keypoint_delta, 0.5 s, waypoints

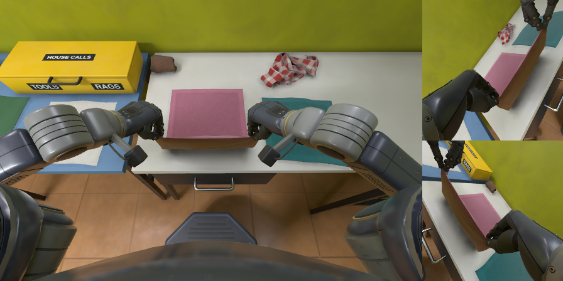R 113 439 254, -6 99 10, -50 -12 86, 0, tips 15 37 125, 20 51 126, 3 49 125, -13 47 122, -28 49 109. L -142 439 253, 6 99 10, -49 11 -86, 0, tips 14 -39 125, 20 -52 126, 4 -50 126, -13 -47 121, -28 -49 109. Base. Head 0 62. Camera 1399, 0 88 47, 100 0 0

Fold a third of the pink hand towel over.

R499538502503500498503500498t504533485i499481492m502492496r500500500l500500500 L501538502498499498498499499t504469486i498519491m501509495r500500500l500500500 B500500500 E500500
